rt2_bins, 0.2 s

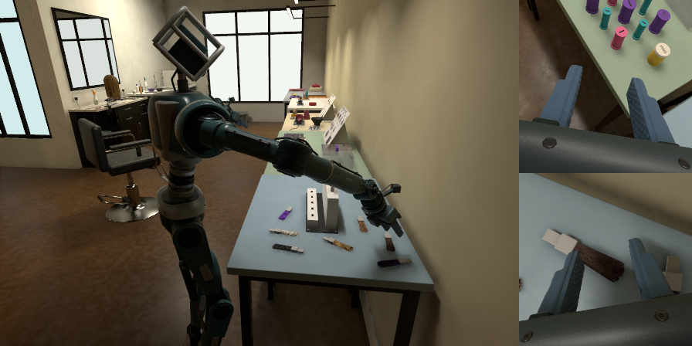R 593 -501 72, 61 -9 -79, 3 -99 13, 44. L 413 462 267, 74 27 -62, 34 -94 0, 44. Base. Camera -149 -1133 619, 36 86 -36, 92 -39 -2

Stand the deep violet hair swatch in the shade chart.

0 109 105 113 144 143 98 153 128 128 128 128 128 128 153 128 128 128
